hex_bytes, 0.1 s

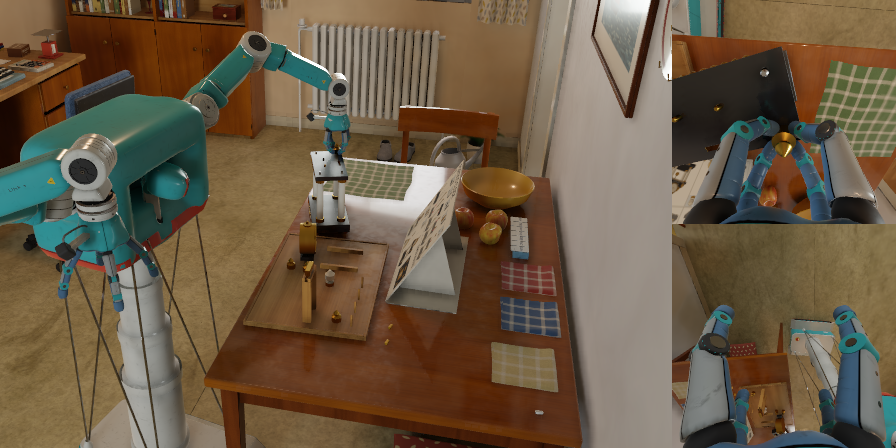R -362 639 959, -1 100 0, -45 -1 89, 126, tips 0 -73 123, 72 0 123, 0 72 123, -72 0 123. L 17 883 2119, 0 100 0, -59 0 81, 19, tips 0 16 122, 16 0 122, 0 -16 122, -16 0 122. Base. Camera 1847, 1 48 88, 100 -2 0

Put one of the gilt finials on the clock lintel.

80080080080080080000080080080080080080080080080080080080080080080080A824A27F79800800800800800800800800800800800800800800800
